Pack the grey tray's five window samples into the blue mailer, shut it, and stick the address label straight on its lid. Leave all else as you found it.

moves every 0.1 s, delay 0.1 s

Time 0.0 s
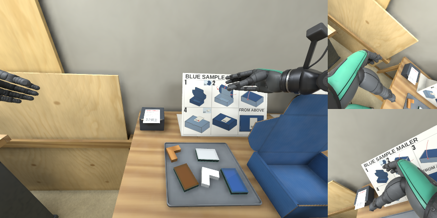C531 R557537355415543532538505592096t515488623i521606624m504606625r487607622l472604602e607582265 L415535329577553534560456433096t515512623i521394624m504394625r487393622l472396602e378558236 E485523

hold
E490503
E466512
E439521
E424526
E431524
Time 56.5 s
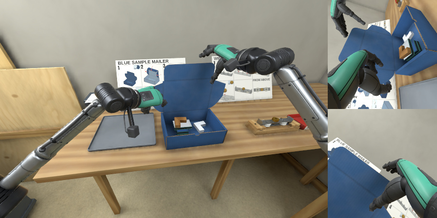C533 R541537379474571565473430566096t515488623i521606624m504606625r487607622l472604602e594569272 L488571361500576565409527468035t515488624i515419626m506456574r490459564l478460558e405577281 E505524

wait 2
Lr500501501l500501501
hold
Lt500502500i501497500m500500504
Lt500510501i503488501m499495522
Lt500518500i505482500m499472544
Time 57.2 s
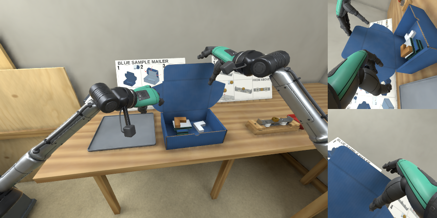C533 R541538380474571566474429566096t515488623i521606624m504606625r487607622l472604602e593570272 L486571361501576565410529467035t515488624i515418626m506456575r490460566l478461560e403577280 E505524

Lt500521499i506483499m500449544
Lt500515498i503489498m501449527
Li504493498m501463507
Lm501482500
hold
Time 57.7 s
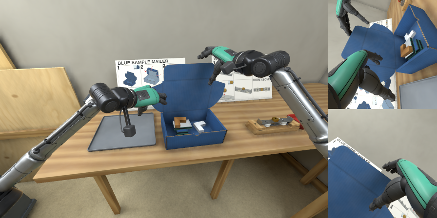C533 R541538379474571566474429566096t515488623i521606624m504606625r487607622l472604602e593570272 L487571361501576565410529467096t515512623i522396625m506402626r490460566l478461560e403577280 E505524

L500499499500499500500t500498501i500506501m500503500
R499502499 L500498500500498498500t500492501i500512501m500511500
R499506498 L500495500501496496500t500489501i500515501m500512500
R500509495501500500500 L500491501501492494500t500487501i500512500m500512500
R500510491 L500488501501489491500i500512500m500512500
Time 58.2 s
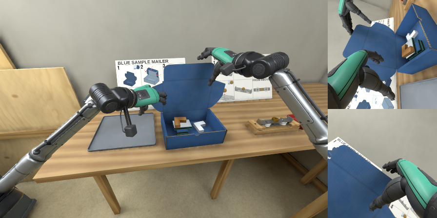C533 R540540379474571565474430566096t515488623i521606624m504606625r487607622l472604602e593571272 L487570361501576565412531465086t515506624i524406625m506404625r490460566l478461560e403578280 E505524

R500510488503500501500 L501487501502487489500t500495499i500512500m500512500
R501507487506500502500 L500487501502486489500t500497498i500506500m500512500
R501507489508500503500 L501485502501486489500t500492499i500505500m500505500
R500508491510499504500 L501485502501486489500t500490500i500503500m500504500
R500509494512499505500i500498501 L500486502502486489500t500499500i500501500
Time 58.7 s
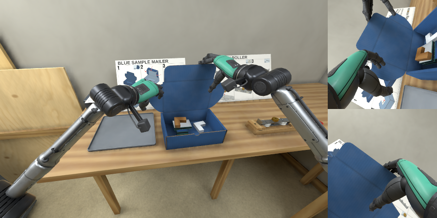C533 R540544374472564571476423559096t515488623i521608624m504606625r487607622l472604602e596578265 L487563362500575567430548446057t515493624i524420625m506421625r490460566l478461560e409583280 E505524

R500511496512500505500i500497501 L500486502502486489500t500492500i500506500m500507499r500500499l501499499
R499513497512500505500i500496502 L501486502502487489500t500498500i500501500m500501500r500500501l501500500
R499516497512500505500i500494502 L501487503502487489500t500495500r500500501
R500520498511500505500i500492503 L501488504502486489500t500498500
R499526499508500504500i500489504 L501489505501486489500
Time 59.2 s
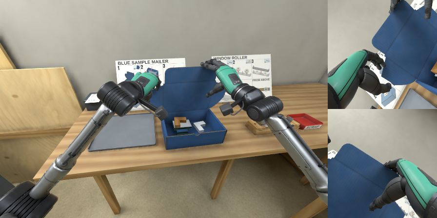C533 R540547371466542584484409539096t515488623i521613621m504606625r487607622l472604602e593590256 L487555363498573569458562434046t515486625i524424626m506424625r490460566l479461560e419587282 E505524

R500532502504500502500i500486505 L501490507501486489500
R500537505500501500500i500483507 L501492509501486489500t500499500
R501541508496501499500i499480508r500497501 L502495512501486490500
R502530507495500499500i499483505 L502496513501486490500
R503523505495500498500 L501496512502486489500e518496506
